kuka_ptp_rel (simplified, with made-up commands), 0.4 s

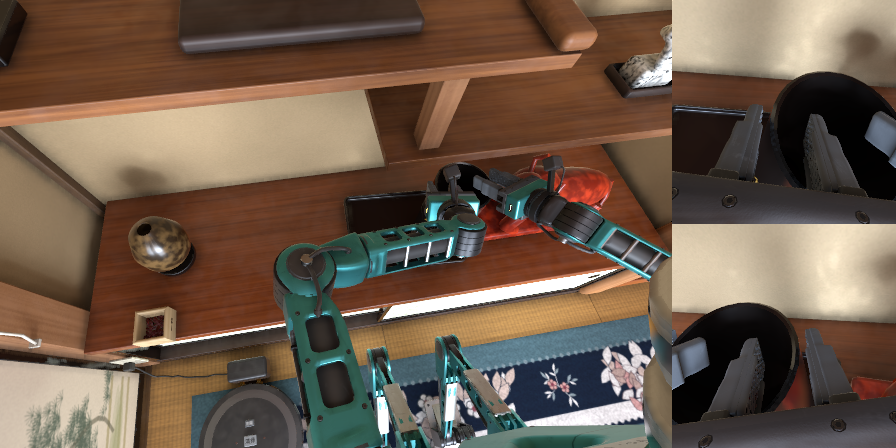R joints 39 49 -53 110 -159 43 48, 569 -172 302, 83 31 -47, 32 -94 -5, 38. L joints 78 11 -99 92 -160 66 93, 565 -63 296, 80 -21 -57, -20 -98 9, 37. Torso joints 29. Camera 197 253 944, 43 -9 -90, -16 -99 2

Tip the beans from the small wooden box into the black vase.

R: PTP_REL {A1 -7.22, A2 10.87, A3 6.32, A4 15.25, A5 -1.93, A6 6.31, A7 9.32}
R: GRIP(77.6)
L: PTP_REL {A1 1.44, A2 4.32, A3 2.90, A4 16.07, A5 2.04, A6 14.54, A7 7.80}
